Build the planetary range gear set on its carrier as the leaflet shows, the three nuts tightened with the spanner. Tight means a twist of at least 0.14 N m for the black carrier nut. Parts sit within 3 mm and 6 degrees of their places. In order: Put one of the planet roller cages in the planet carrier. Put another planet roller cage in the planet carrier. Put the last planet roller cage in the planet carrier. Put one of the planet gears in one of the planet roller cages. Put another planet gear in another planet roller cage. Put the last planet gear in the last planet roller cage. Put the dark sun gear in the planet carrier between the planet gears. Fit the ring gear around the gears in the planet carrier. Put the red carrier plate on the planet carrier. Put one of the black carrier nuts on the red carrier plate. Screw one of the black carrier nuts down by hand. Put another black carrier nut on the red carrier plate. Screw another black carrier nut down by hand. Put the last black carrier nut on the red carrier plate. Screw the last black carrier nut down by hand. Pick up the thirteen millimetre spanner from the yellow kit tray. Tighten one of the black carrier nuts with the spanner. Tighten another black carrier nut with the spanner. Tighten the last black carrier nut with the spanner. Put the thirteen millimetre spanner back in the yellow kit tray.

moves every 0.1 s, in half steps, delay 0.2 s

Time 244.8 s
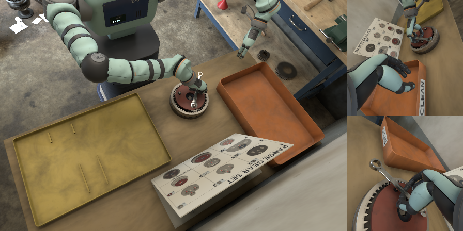C564 R551709376504599510594500466003t515527590i515548592m506538552e459646356 L594682413501600500537500593020t512477604i520445606m506444605e584627503

R519496490500538500500
R512496491500530500500
R508496494498520500500
R505496497498510500500
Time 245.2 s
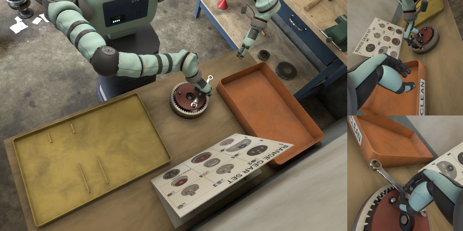C564 R556709374507599509581500441003t515527590i515548591m506538552e465645360 L594682413501600500537500593020t512477604i520445606m506444605e584627503

R500496498500504500500
hold
hold
R493496503500490500500
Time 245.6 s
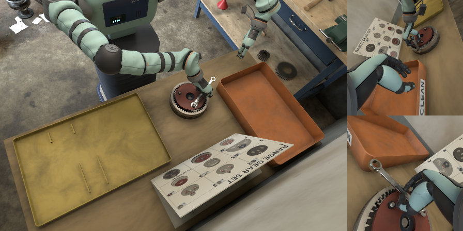C564 R556709374507599508577499437003t515527590i515548591m506538552e466645362 L594682413501600500537500593020t512477604i520445606m506444605e584627503

R488496506498482500500
R491498504500486500500
R495498505
R498494508
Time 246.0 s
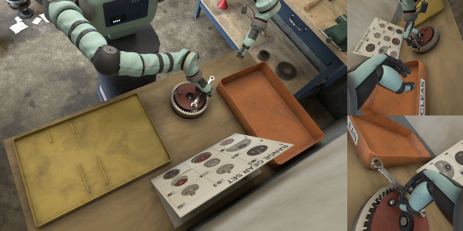C564 R555709374507599508583499444003t515527590i515548592m506538552e464645360 L595682413501600500537500593020t512477604i520445606m506444605e584627503

R499492512
R500494516
R502494517
R501494515
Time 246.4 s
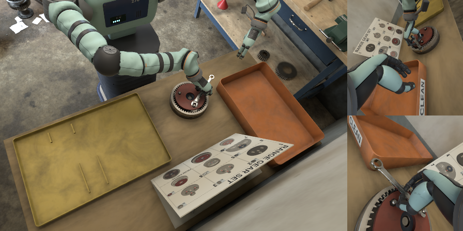C564 R556708377507599508583499444003t515527590i515548592m506538552e465645361 L594682413501600500537500593020t512477604i520445606m506444605e584627503

R499492514
R496480516500496500500
R488470518500490500500
R465476527500476500500
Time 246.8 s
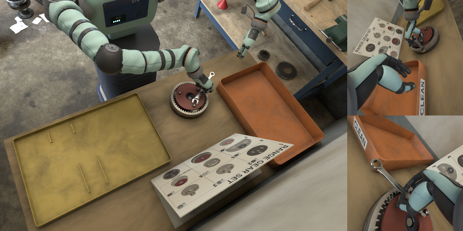C564 R556706380506599508583499445003t515527590i515548592m506538552e466644362 L594682413501600500537500593020t512477604i520445606m506444605e584627503

R443490534500460500500
R432496536500450500500e451498464
R428496535500448500500
R427498531502448500500
